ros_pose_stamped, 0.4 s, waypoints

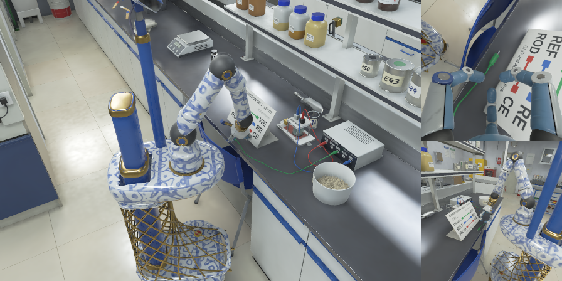R 318 223 886, -4 59 -81, 83 47 30, 30, tips 0 -23 133, 20 12 133, -20 11 132. Base. Camera 118 -1221 2022, 3 78 -62, 100 -8 -5
pose: {position: {x: 0.3184, y: 0.2228, z: 0.8858}, orientation: {x: -0.440, y: -0.843, z: -0.264, w: 0.161}}
gripper: {position: 0.0298}
thumb: {thumb_x: 0.0000, thumb_y: -0.0226, thumb_z: 0.1326}
index: {index_x: 0.0201, index_y: 0.0117, index_z: 0.1325}
middle: {middle_x: -0.0198, middle_y: 0.0113, middle_z: 0.1324}
base: {forward: 0.0000, left: 0.0000, turn_left: 0.000}

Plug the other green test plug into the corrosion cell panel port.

pose: {position: {x: 0.3142, y: 0.2626, z: 0.8346}, orientation: {x: -0.453, y: -0.837, z: -0.262, w: 0.158}}
gripper: {position: 0.0297}
thumb: {thumb_x: 0.0000, thumb_y: -0.0206, thumb_z: 0.1326}
index: {index_x: 0.0193, index_y: 0.0113, index_z: 0.1325}
middle: {middle_x: -0.0189, middle_y: 0.0108, middle_z: 0.1323}
